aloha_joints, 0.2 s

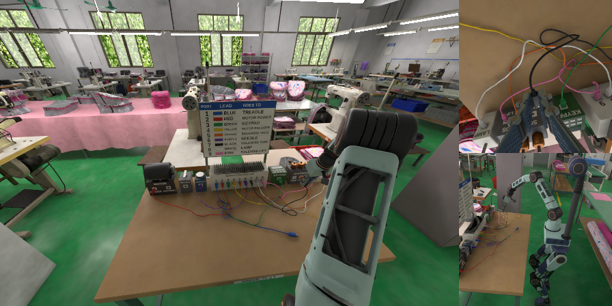R joints 36 39 -1 88 21 40 -53, 565 -334 156, 34 1 -94, -1 100 0, 13. Torso joints 364. Base. Head -6 32. Camera 8 125 722, 84 -9 -53, -10 -99 0
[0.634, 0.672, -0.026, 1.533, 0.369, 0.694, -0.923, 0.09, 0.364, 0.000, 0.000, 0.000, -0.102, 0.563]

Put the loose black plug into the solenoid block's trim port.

[0.633, 0.670, -0.026, 1.535, 0.368, 0.692, -0.922, 0.00, 0.364, 0.000, -0.021, 0.000, -0.101, 0.561]
